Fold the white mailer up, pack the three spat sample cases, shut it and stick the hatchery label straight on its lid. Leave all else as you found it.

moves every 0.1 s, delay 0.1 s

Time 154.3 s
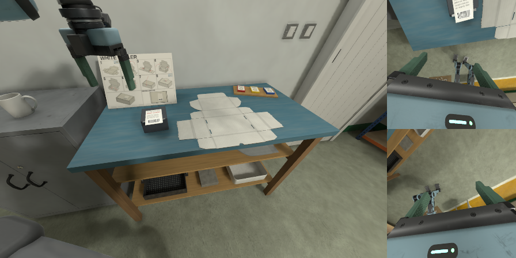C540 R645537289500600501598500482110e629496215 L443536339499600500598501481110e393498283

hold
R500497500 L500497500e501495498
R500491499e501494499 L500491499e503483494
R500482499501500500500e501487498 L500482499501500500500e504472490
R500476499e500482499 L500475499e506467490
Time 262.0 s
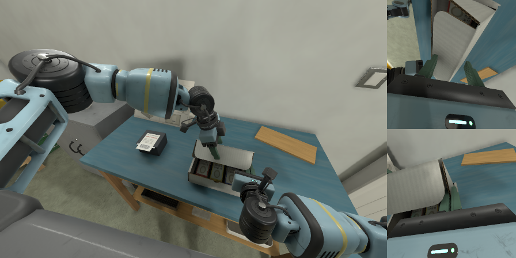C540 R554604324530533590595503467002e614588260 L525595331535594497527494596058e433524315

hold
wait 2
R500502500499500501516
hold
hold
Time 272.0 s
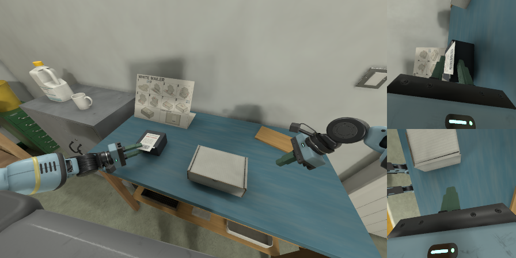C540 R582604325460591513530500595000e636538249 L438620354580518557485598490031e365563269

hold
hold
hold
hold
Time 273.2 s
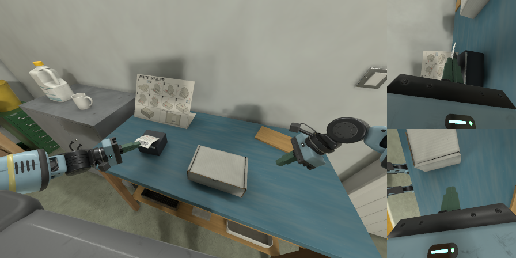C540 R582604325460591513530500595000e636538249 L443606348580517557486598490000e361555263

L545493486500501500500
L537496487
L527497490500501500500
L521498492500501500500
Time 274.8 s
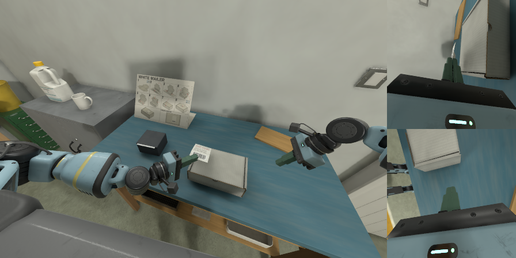C540 R582604325460591513530500595000e636538249 L508603327583517553486599491000e389567298

L550507486e565489534
L534505491500501500500e546491521
L514502496
hold
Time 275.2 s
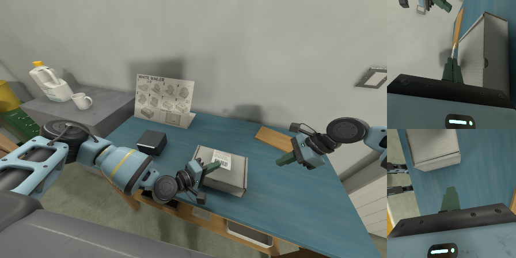C540 R581604325460591513530500595000e636538249 L526605322584517552485599491000e413563312

hold
R481502508 L502510501
R462504515e483496529 L505519501
R452504518e478495535 L503523500
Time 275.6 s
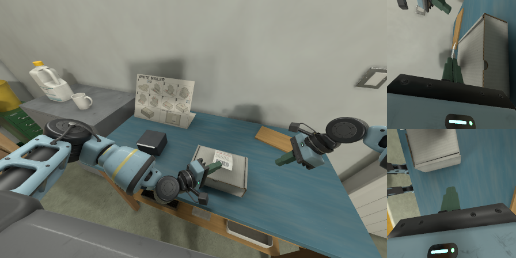C540 R579604326460591513530500595000e635538251 L527607322584517552485599491000e414564313

R453503518e477496532 L499520498
R454504517500501500500e474499533 L498516496
R454503518e471499533 L499510497
R454506517e470501531
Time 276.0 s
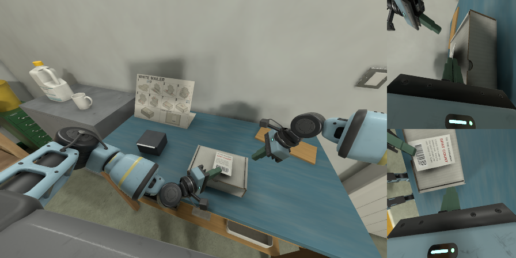C540 R558606333460591513531500595000e625536265 L528615321584517552486599491000e416570311

R455507518 L500502500
R461516515
R470525511
R484523506500501499500
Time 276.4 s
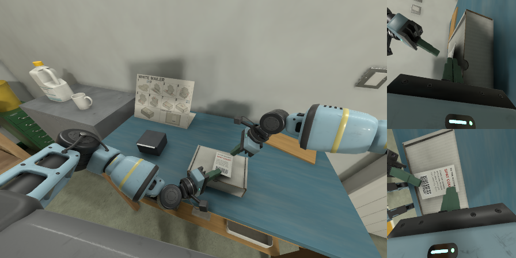C540 R539610340459590513531501595000e612539278 L528617321584517552486599491000e416571311

R495515502
R500511500501500500500
R501510499
R501507500e499500501
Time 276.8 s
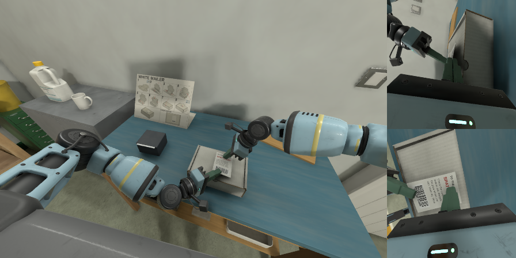C540 R535617342460591513531500595000e608543281 L528617321584517552485599491000e416571311

hold
hold
hold
L500500500500500500510
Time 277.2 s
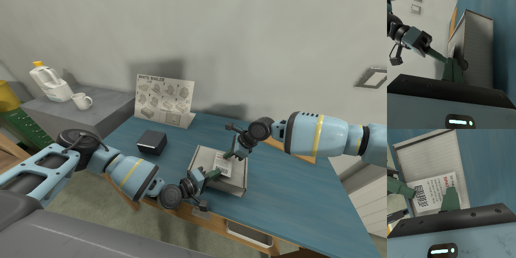C540 R535617342459590514531500595000e608542281 L528617321584517552485599491000e416571311

L500500500500500500509
hold
hold
L500499500500500500506
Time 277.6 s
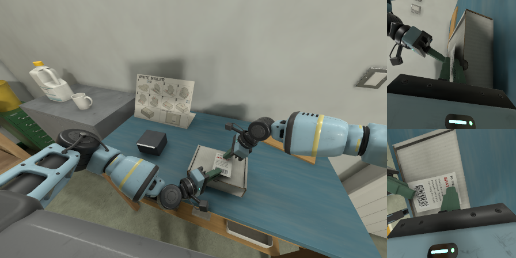C540 R535617342459590514531500595000e608542281 L528617321584517552485599491009e416571311

L500498501
L498496500
L488495494
L475494489
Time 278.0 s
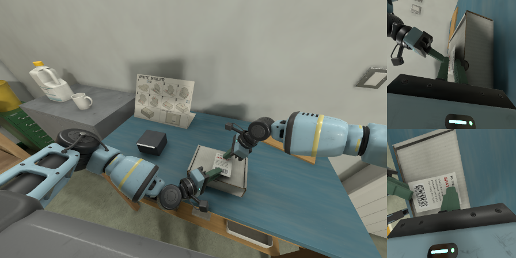C540 R535617342459590514531500595000e607542281 L528616320584517552485599491015e416571311

L464491496
R501505499 L458487507
R500499496 L458485517
R498493491 L461485523
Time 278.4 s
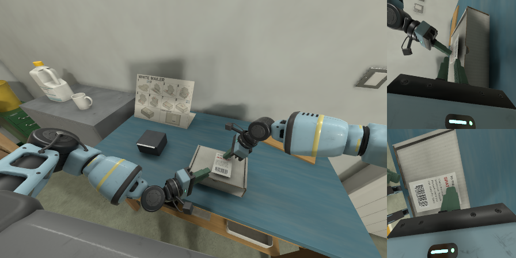C540 R535617342459590514531500595000e608542281 L514612319583517552485599491015e401566307

R493493481 L463484526
R491498474 L464484527500500500540
R494505480 L464486530500500500540
R498507493 L464487531500500500540
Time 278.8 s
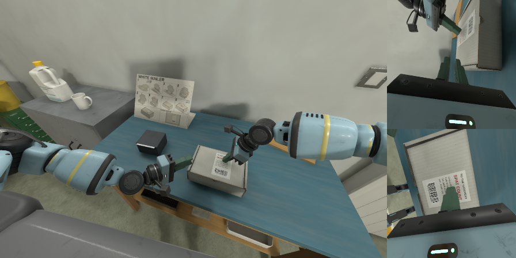C540 R532615334460591514531500595000e610539279 L497605329584517552485598491019e384557297

R500509499 L464488532500500500527
R500509500 L467488530
L479493518
R500506499 L492499507
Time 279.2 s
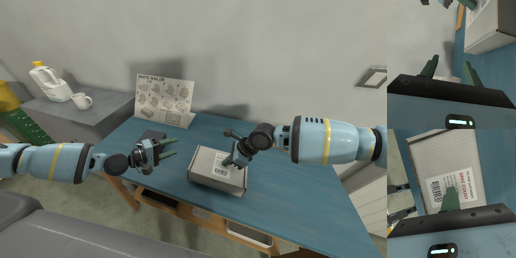C540 R532617333460590514531499595000e610540279 L482600342584517552485598491060e374554286

R498499496e498495501
R496492491e500490499
R492491481499500500500e502489497
R491497473e504491496
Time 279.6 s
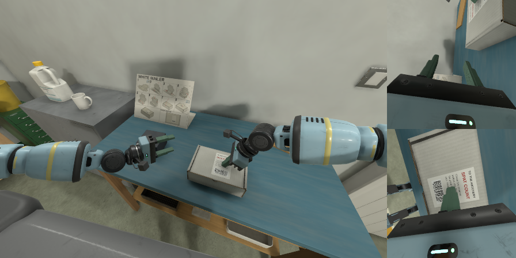C541 R531616331460591514531500595000e610538278 L480600343584518552485598491060e372554285

R494505480e502496498
R498508493
R500509500
R500509500
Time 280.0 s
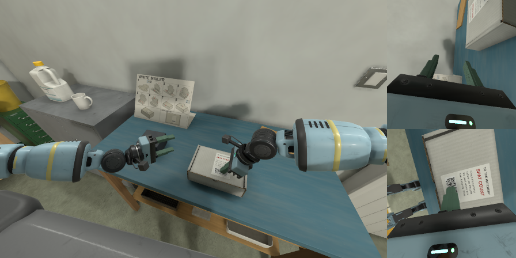C540 R529617323460591513532500595000e611536278 L480599344584517552485598491060e373554285

R500506500 L500500500
hold
hold
hold
hold
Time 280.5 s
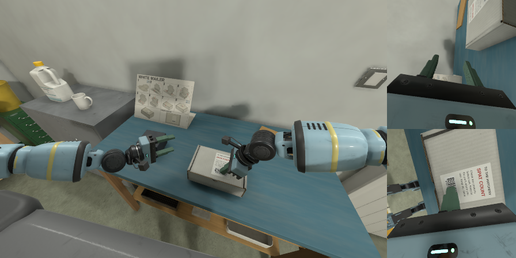C540 R529618324460591514531500595000e611537278 L480600344584518552485598491060e373554285

hold
L501499501
hold
L500500501
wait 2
R504486499
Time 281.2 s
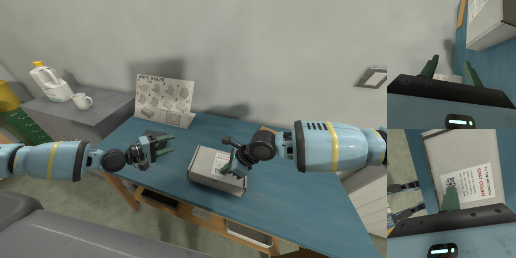C540 R529618324460591514531500595000e611537278 L480599344584518552485598491060e373554286

R510468498500500500540
R521459497500500500540e521479479
R533467492500500500540e525484474
R540475491500500501540e529491469 Le501497502
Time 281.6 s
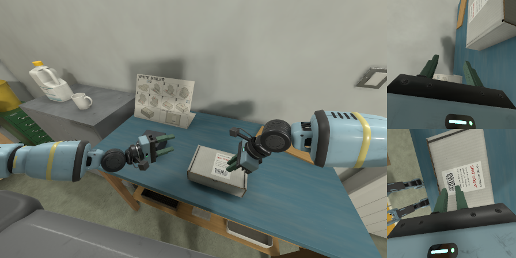C540 R536605322460591513532500595026e616532273 L480599344584517552485598491060e373553285

R543480490499500501526
R544481490
R544483490
R544483490e521500466 L500501500
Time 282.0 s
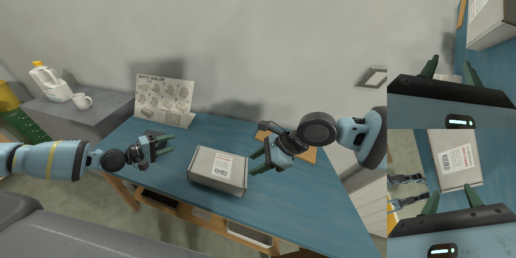C540 R554596318460591513532500595059e629529259 L480599344584517552485598491060e373553285

R540484491e517499469
R525491494e511500479
R509497498
hold
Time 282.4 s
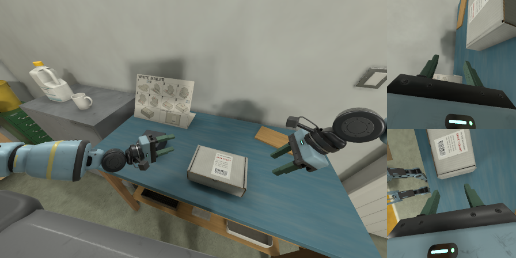C540 R568591315460591513532500595059e636530247 L480599344584517552485598491060e373553286

hold
R500501500
hold
R501501500
